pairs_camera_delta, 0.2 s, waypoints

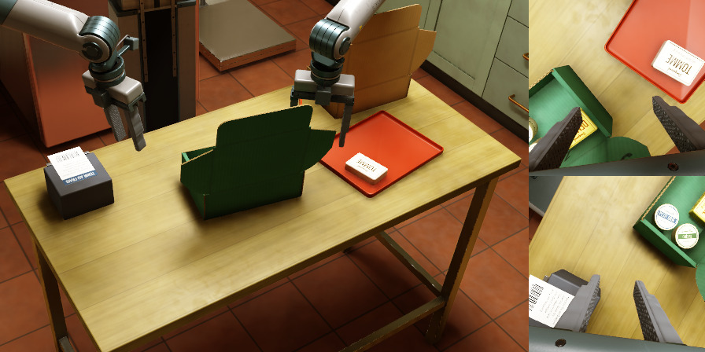R -291 -80 1555, 10 70 71, 80 37 -48, 50. L 121 -89 1663, -6 75 65, 99 11 -3, 104. Base. Camera 1148, 6 -75 -66

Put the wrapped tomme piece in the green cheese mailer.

R: position x=+1 y=+0 z=+0 rotation rx=+0.0 ry=-0.1 rz=+0.1 | L: position x=+42 y=-9 z=+19 rotation rx=-0.5 ry=+8.5 rz=+7.0 | base forward=+0 left=+0 turn_left=+0.0
